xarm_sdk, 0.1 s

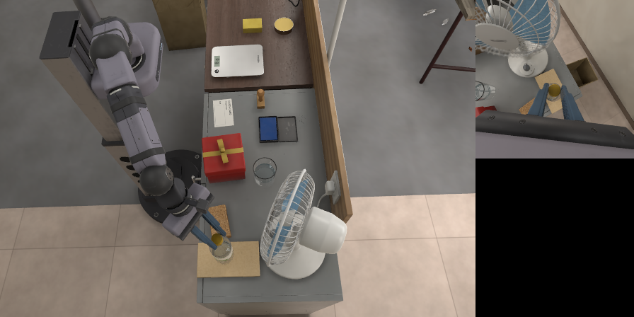R 356 -576 233, 38 -26 -89, -57 -82 0, 31. Camera 465 -804 1162, -5 45 -89, 100 -1 -6
arm.set_servo_cartesian([356.4, -576.4, 233.4, 179.9, -27.2, -34.7])
arm.set_gripper_position(203)

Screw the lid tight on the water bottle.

arm.set_servo_cartesian([356.6, -575.9, 232.4, 179.8, -27.0, -34.6])
arm.set_gripper_position(137)
